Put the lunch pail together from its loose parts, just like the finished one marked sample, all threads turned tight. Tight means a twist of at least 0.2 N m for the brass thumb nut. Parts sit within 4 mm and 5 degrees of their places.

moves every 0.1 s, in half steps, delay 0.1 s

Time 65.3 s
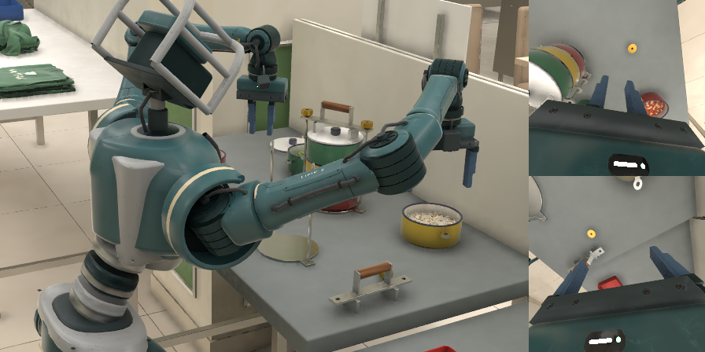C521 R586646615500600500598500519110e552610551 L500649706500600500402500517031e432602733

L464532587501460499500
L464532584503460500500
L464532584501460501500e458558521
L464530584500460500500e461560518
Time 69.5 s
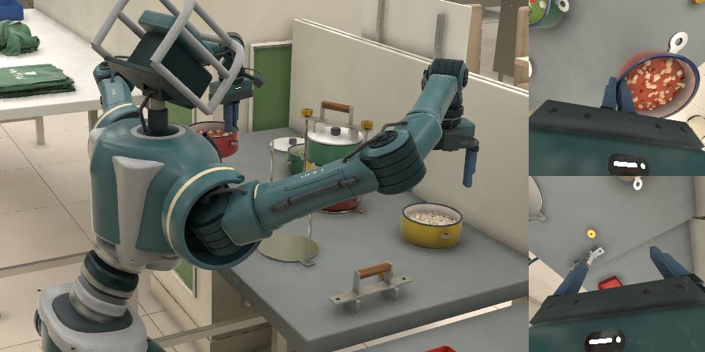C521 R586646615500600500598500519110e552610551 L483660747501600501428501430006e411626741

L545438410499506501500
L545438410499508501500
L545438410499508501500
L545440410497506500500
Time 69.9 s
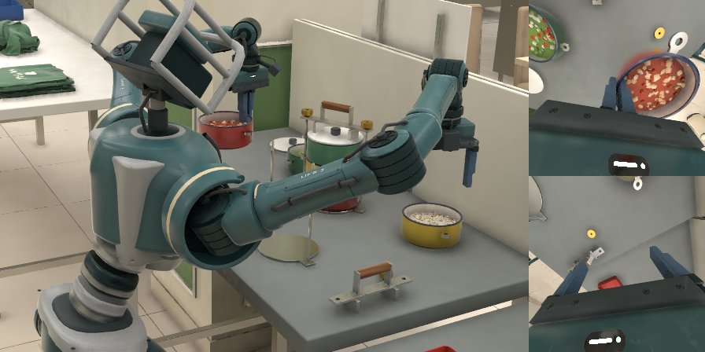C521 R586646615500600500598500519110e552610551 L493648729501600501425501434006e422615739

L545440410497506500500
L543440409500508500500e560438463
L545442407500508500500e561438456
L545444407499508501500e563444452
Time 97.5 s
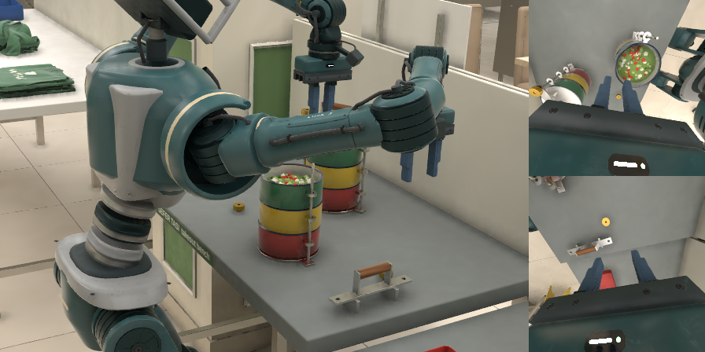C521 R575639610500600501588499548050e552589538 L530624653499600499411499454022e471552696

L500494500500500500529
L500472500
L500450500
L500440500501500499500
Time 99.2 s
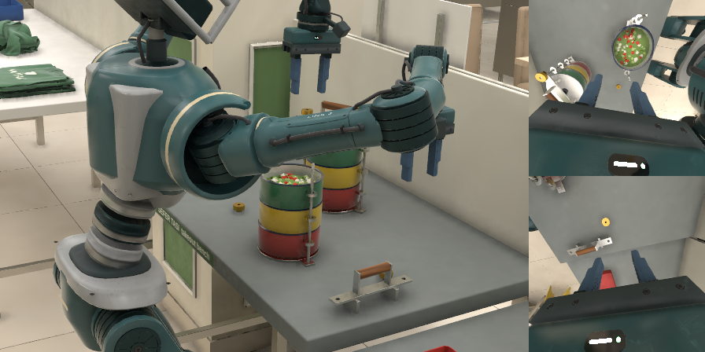C521 R575639610500600501588499548050e552588538 L523611661496600496408495461051e464554707

L441510571499514501500e457556586
L441514573499514499500e451560580
L444516573500512497500e445562572
L445518572503510497500e443562562
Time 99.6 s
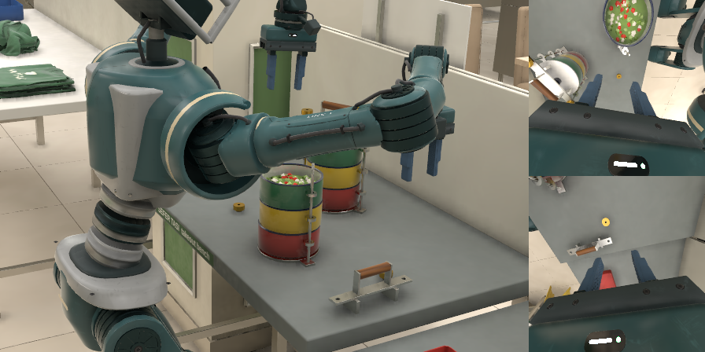C521 R575639610500600501588499548050e552588537 L510614676495600494404494472051e455566725

L449518565504506496500e446558551
L455516556504504496500e450552541
L463514545506502497500e458542529
L471512533506500497500e468532519
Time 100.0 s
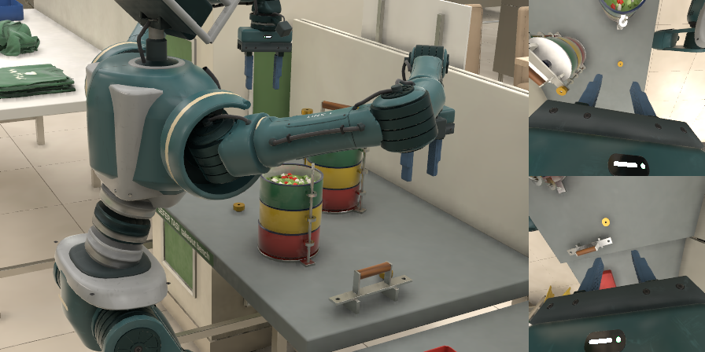C521 R575639610500600501588499548050e552588538 L499617690498600497403498477051e443578737

L482508522
hold
hold
L500500500
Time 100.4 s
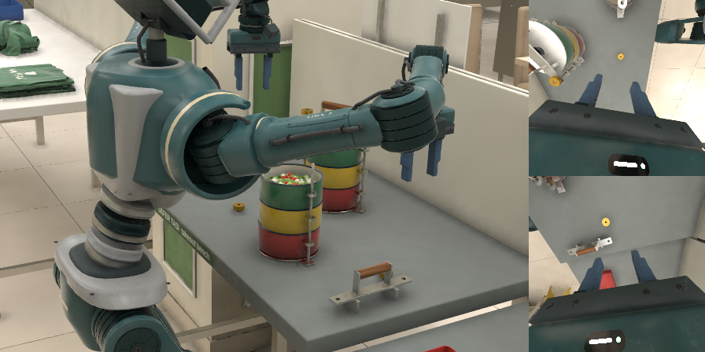C521 R575639610500600501588499548050e552589538 L495619695500600499403500477051e438583739

hold
hold
L500506517
L499512541
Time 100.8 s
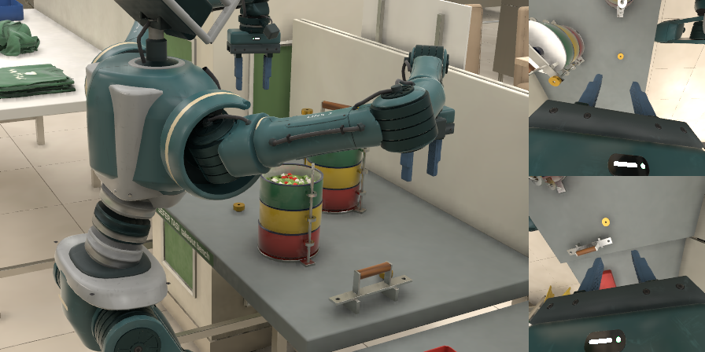C521 R575639610500600501588499548050e552589538 L495619695500600499403500477051e438583739

L497520569
L496524591
L497528599
L497528602
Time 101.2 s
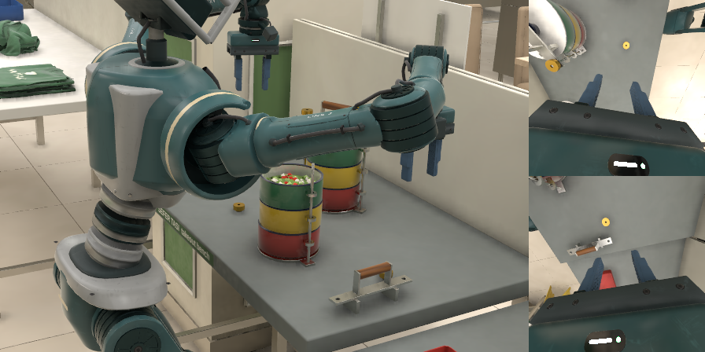C521 R575639610500600501588499548050e552589538 L495624710500600499403499477051e432589742

L497530602e465526505
L497530602503500500500e469522504
L498528600e476518502
L498528600
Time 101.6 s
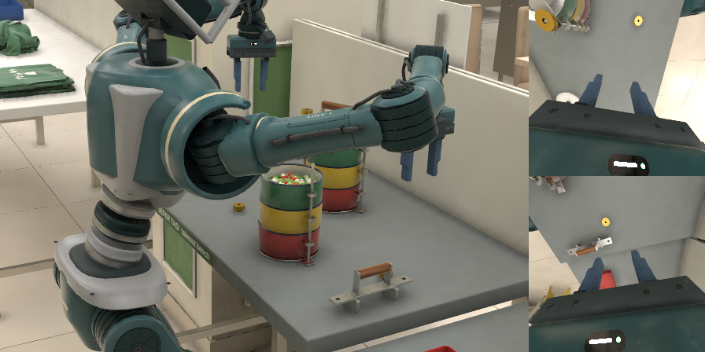C521 R575639610500600501588499548050e552588538 L494630732500600499403499477051e424596743

L498528603
L498528603
L498528600
L498528600
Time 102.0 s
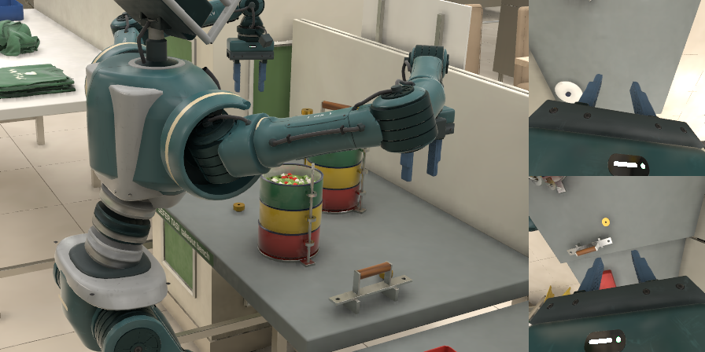C521 R575639610500600501588499548050e552589538 L493636753500600499403499477051e421599744

L498528600501502499500
L499528602
L499528599
L501528598e540492499
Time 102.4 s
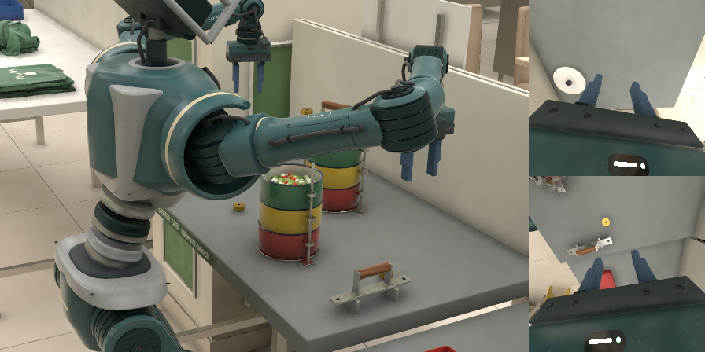C521 R575639610500600501588499548050e552589538 L492642775500600499402500478051e425601744

L500524583e542492499
L501516565e540500499
L502510538
L502502516
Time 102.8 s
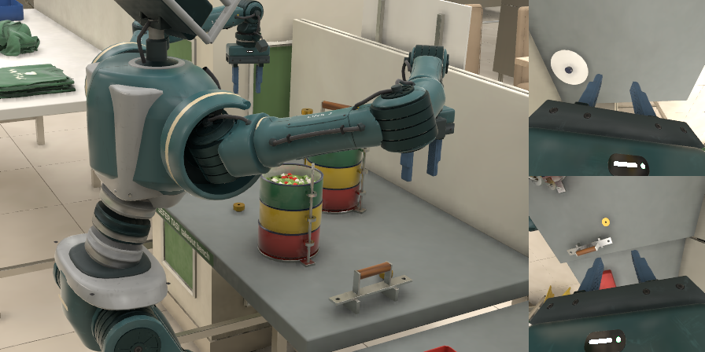C521 R575639610500600501588499548050e552588538 L492647791500600499402500478051e433601744

hold
hold
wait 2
L503500500
hold
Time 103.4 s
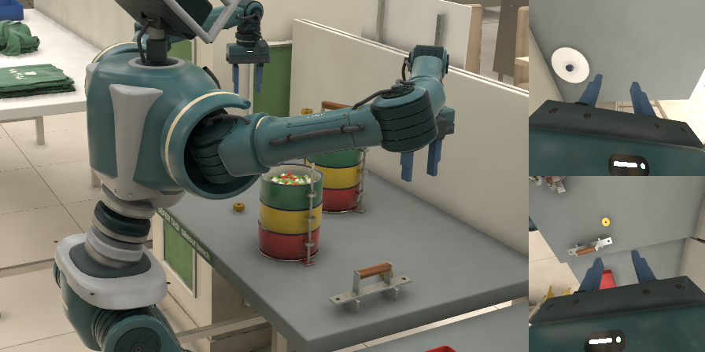C521 R575639610500600501588499548050e552588538 L492647792500600499402500478051e435601744

L503500500
hold
hold
hold
B499502499
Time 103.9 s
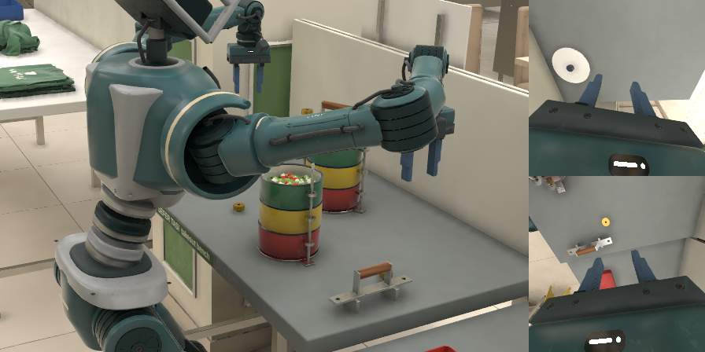C521 R575639610500600501588499548050e552588538 L492647792500600499402500478051e435601744

B498506495
B497511491
B496516486
B495520482
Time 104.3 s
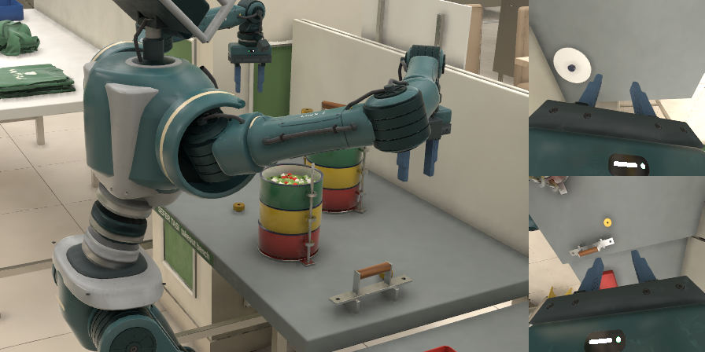C521 R572639610500600501589499546050e549588538 L493647793500600499402500480051e435601746

B494525478
B494529476
B493532473
B492534470
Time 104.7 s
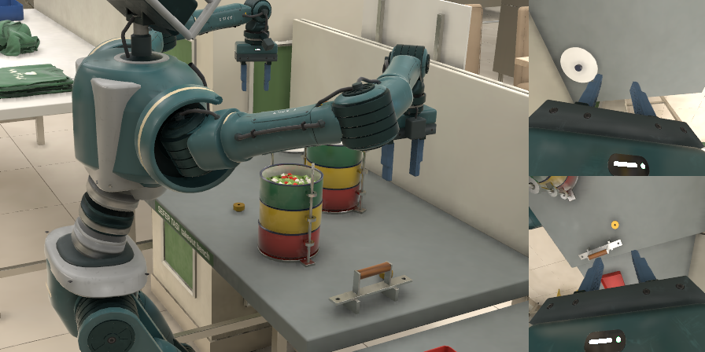C521 R565639610500600501592499540050e538588539 L498646798500600499401500486051e437601754

B492536468
L500500500 B492538468
B492539467
B491538467
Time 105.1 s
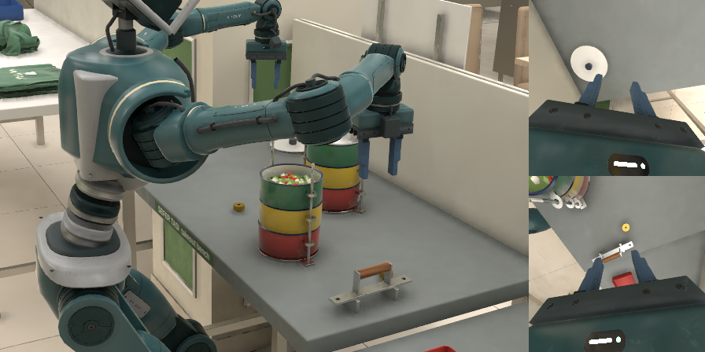C521 R554639611500600501595499531050e521588543 L505647805500600499400500495051e440601767

B491537468
R501500498 B492535470
B493533471
B493530474
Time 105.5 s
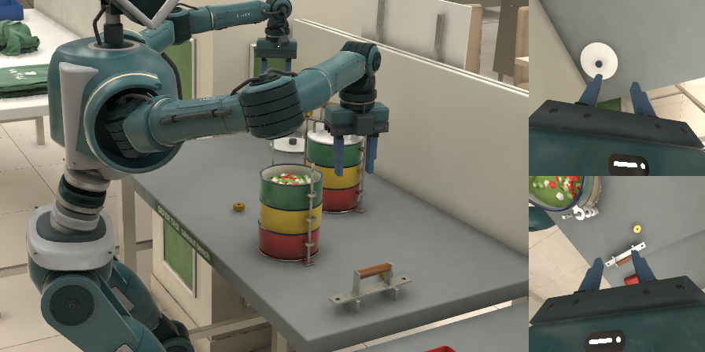C521 R543639613501600501597499523050e504588549 L512647811500600499400500505051e444601779

B494527477
B495523481
B496518484
B497513489
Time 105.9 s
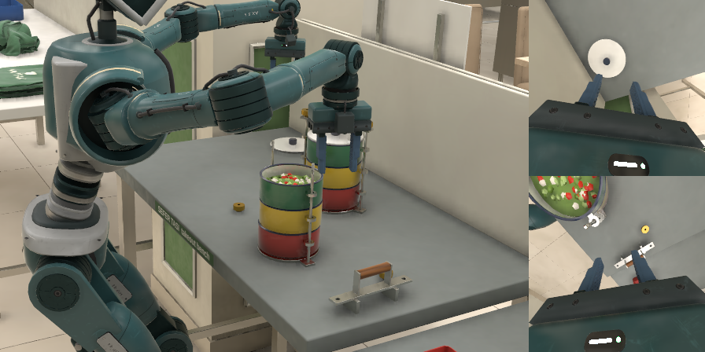C521 R536639615501600501599499516050e492588554 L518647815500600499401500511051e448601788

B498508493
hold
hold
hold
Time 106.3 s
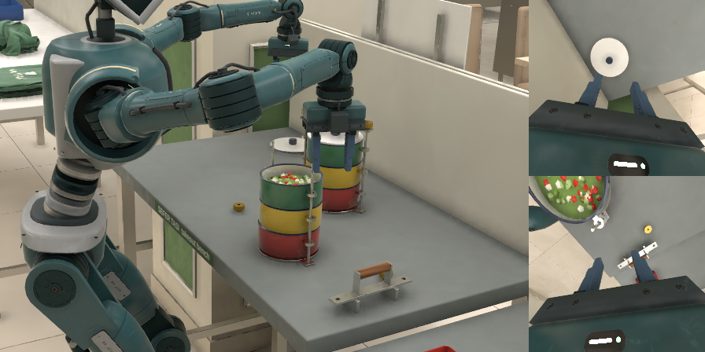C521 R534639616501600501599499514050e488588556 L520647815500600499401500513051e450601791

hold
hold
R520498494500508500495 L506528502
R542494483500516500500 L510556502
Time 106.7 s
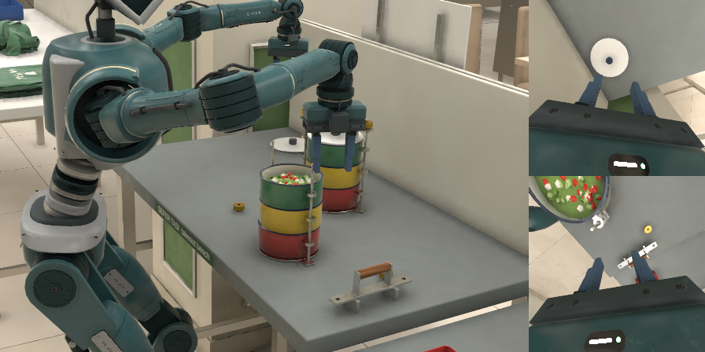C521 R534639616501600501599499514049e488588556 L520647815500600499401501513051e450601790

R562492479501524503500 L515582505
R571490476501528503500 L517594505
R575490474499530502500 L517598507
R572490475500528500500 L517594505
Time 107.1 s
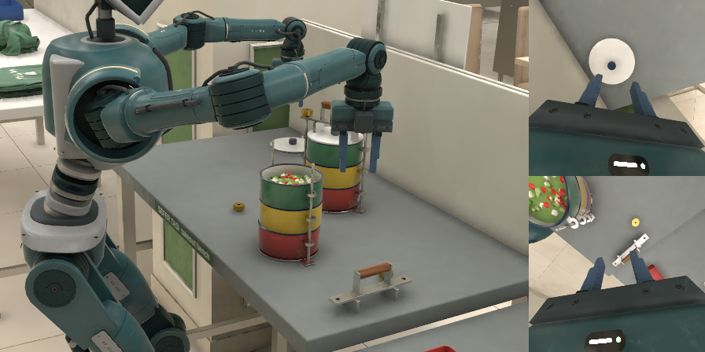C521 R548637611499600502600501496045e491588560 L523665816500600499401500513051e453606790

R562492479500524500500 L514582504
R548494484500520500500 L512564503
R526496490 L506534502
L502512501
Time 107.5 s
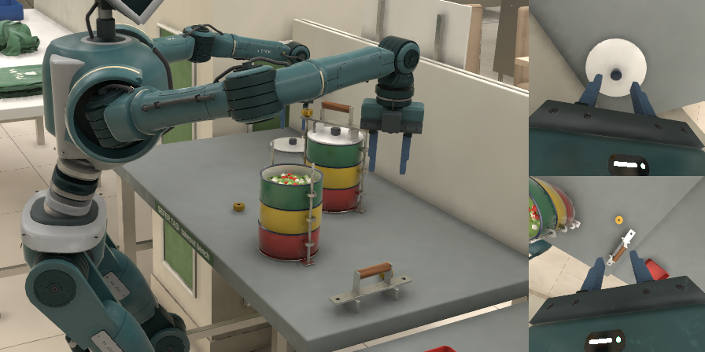C521 R560636607498600502598502479045e496588567 L526681817500600499401500513051e458614787

R500500500
hold
hold
hold
L500518500
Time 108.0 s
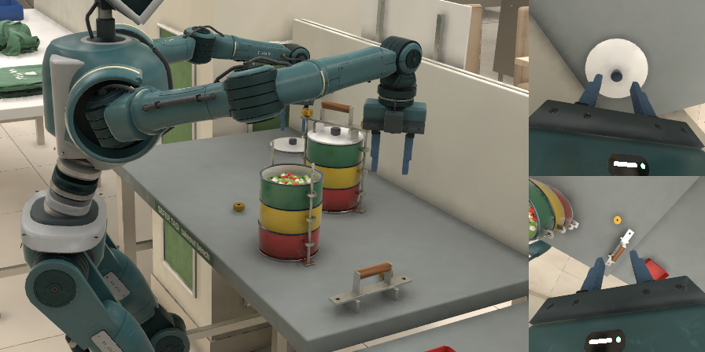C521 R560636607499600502598502479045e497588568 L526681817500600499401500513051e459615787

L501540503
L501550503
L499542502
L500524500
